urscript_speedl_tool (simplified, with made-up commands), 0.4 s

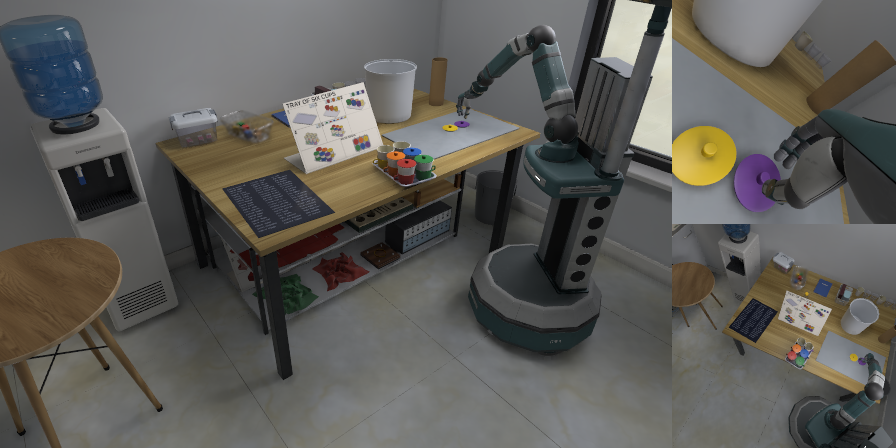R 589 863 2187, 0 100 0, -36 0 93, 26, tips 15 26 124, 21 67 125, 4 67 125. Base. Camera 1678, -2 56 83, 100 4 0

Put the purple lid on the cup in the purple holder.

speedl(in_tool([0.001, -0.001, 0.072, 0.00, 0.00, 0.00]), a=5)
rq_move(200)
set_thumb([0.000, 0.013, -0.001])
set_index([0.000, -0.005, 0.000])
set_middle([0.000, -0.003, -0.001])
set_base([0.000, 0.000, 0.000])
